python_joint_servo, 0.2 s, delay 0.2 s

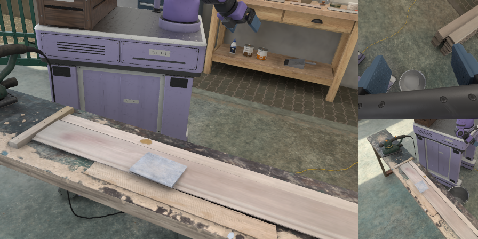R joints 70 26 -6 139 66 61 -2, 462 -376 1051, 69 40 -60, 64 -73 26, 94. Camera 227 -1479 1285, 3 86 -50, 100 2 9
arm.servo_j([1.224, 0.452, -0.100, 2.417, 1.156, 1.060, -0.036])
arm.gripper.move(0.094)

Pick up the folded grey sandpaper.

arm.servo_j([1.291, 0.502, -0.134, 2.399, 1.304, 1.064, -0.023])
arm.gripper.move(0.090)
